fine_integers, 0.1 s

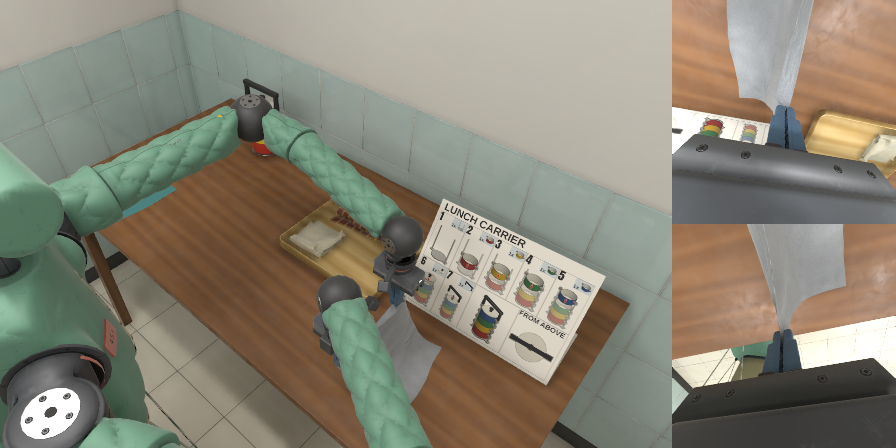R 570 -165 931, 0 0 -100, 37 -93 0, 2. L 759 -88 948, 1 0 -100, -37 93 0, 2. Base. Camera 275 -745 1931, 33 66 -68, 89 -45 -1
57027,-16498,93126,30838,5886,0,180,75886,-8827,94764,-5920,30784,20,161,0,0,0

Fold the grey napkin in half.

56209,-14394,92021,30850,5904,-7,386,75092,-6781,93768,-5918,30807,25,364,-3,2,-1
